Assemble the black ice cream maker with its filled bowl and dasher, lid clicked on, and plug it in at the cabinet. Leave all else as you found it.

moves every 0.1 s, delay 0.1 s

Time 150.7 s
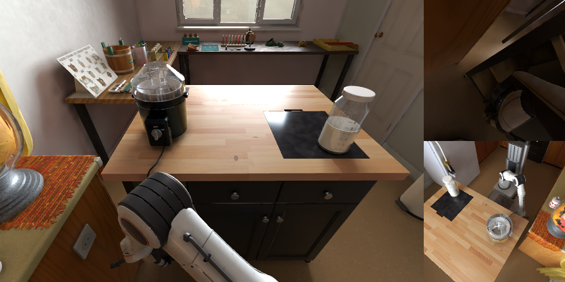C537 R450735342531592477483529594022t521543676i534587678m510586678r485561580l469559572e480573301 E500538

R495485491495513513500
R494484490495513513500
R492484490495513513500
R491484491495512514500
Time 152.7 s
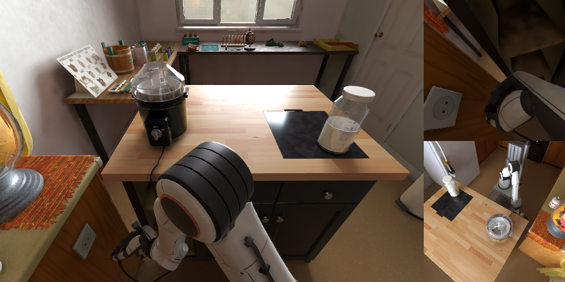C537 R416689331414546479504549587022t521543676i534587678m510586678r485561580l469559572e501550292 E500538

R495478503514504513500
R497481501516503510500
R498483500517502508500
R499486498518502506500
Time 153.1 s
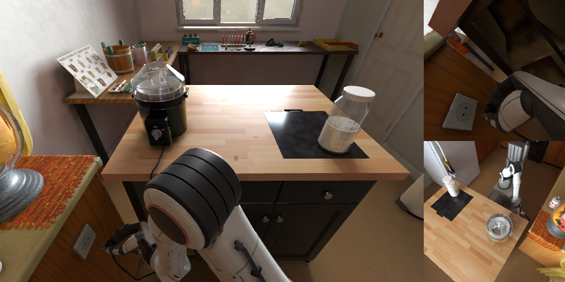C537 R413678334406533492502530595022t521543676i534587678m510586678r485561580l469559572e497552291 E500538

R501487497519502505500
R502489496518502503500
R500490496515501502500
R493490497510501501500t508540484
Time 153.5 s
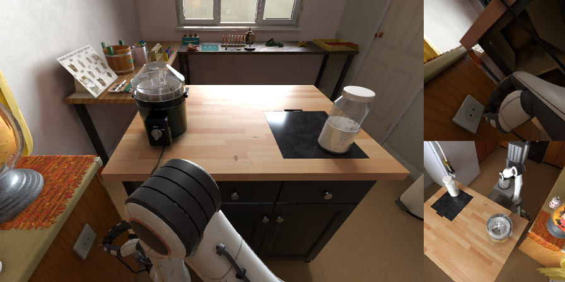C537 R414672333404528503504501600022t522543676i534587678m510586678r485561580l469559572e489557290 E500538

R488489498506501501500
R491493499
R497497500
R500499500
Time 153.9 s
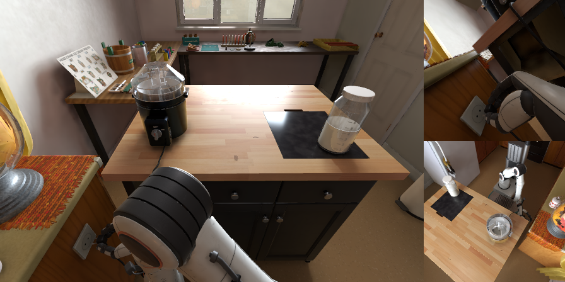C537 R410668333404527506505493600022t522543676i534587678m510585677r485561580l469559572e488557288 E500538

hold
hold
hold
R499497497502502501500
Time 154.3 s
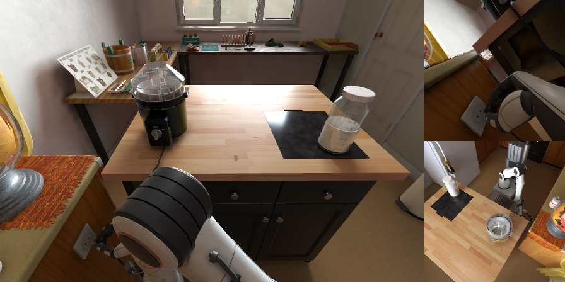C537 R410668333404527506505493600022t522543676i534587678m510585677r485561580l469559572e488557288 E500538

R497495494503504501500
R495495493503504501500
R494497496
R493499498500501501500
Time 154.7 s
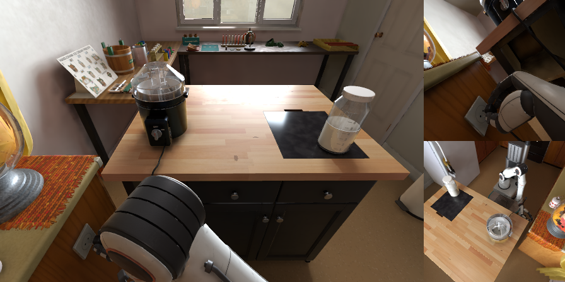C537 R408667331404525512509490599022t522543676i534587678m510585677r485561580l469559572e485558284 E500538

R492499500
R492499500
R492499500
R491499500
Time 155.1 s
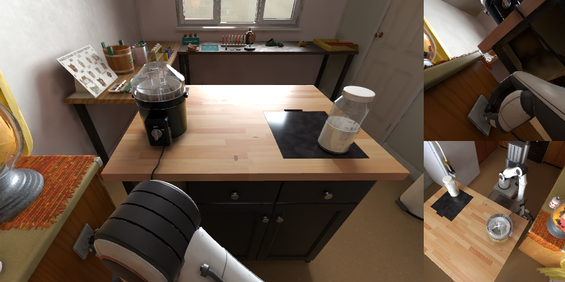C537 R405667331404525512510490599022t522543676i534587678m510585677r485561580l469559572e484558283 E500538

R490499500
R490499500
R489499500
R490499500
